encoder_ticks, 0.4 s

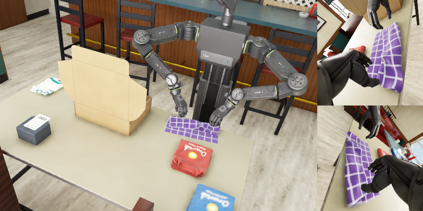R joints 84 48 -125 121 32 -27 42, 395 -91 75, 5 0 -100, 46 89 2, 44, tips 12 11 104, 18 68 105, 4 68 105, -10 68 102, -23 70 91. L joints 70 56 -113 130 15 -46 64, 377 119 75, 4 0 -100, -76 65 -3, 44, tips 13 -11 105, 18 -68 106, 3 -68 105, -10 -68 102, -23 -70 92. Torso joints 787. Base. Camera 1671 240 1031, -77 -28 -58, -40 91 9
3004,2594,630,3428,2415,1739,2530,44,12,11,104,18,68,105,4,68,105,-10,68,102,-23,70,91,2845,2690,759,3529,2223,1525,2776,44,13,-11,105,18,-68,106,3,-68,105,-10,-68,102,-23,-70,92,787,0,0,2048

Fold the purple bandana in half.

3275,2508,393,3410,2777,1948,2253,44,12,11,104,17,68,106,4,68,105,-10,68,102,-23,70,91,3057,2728,646,3521,2528,1685,2473,44,13,-11,105,17,-69,105,3,-67,105,-10,-68,102,-24,-69,92,788,0,0,2048
